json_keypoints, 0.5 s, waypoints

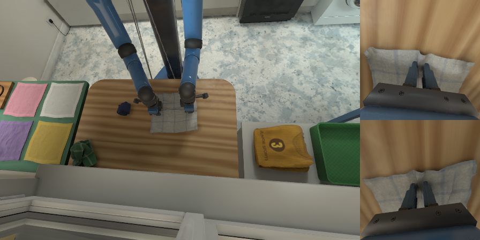R 479 13 151, 0 0 -100, -100 -10 0, 20. L 459 203 151, 0 0 -100, 100 9 0, 18. Base. Camera 812 276 1028, -31 -14 -94, -8 99 -12
{"right": {"points": [479.2, 12.8, 271.1, 499.3, 15.2, 151.1, 459.3, 11.3, 151.1]}, "left": {"points": [458.8, 203.0, 271.2, 477.9, 204.9, 151.2, 440.2, 201.6, 151.1]}, "base": [0.0, 0.0, 0.000]}

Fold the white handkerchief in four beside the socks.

{"right": {"points": [479.9, 13.2, 269.1, 496.6, 14.4, 149.0, 462.5, 11.1, 149.1]}, "left": {"points": [460.0, 203.2, 270.4, 474.9, 204.7, 150.3, 444.1, 202.0, 150.4]}, "base": [0.1, 0.2, 0.000]}
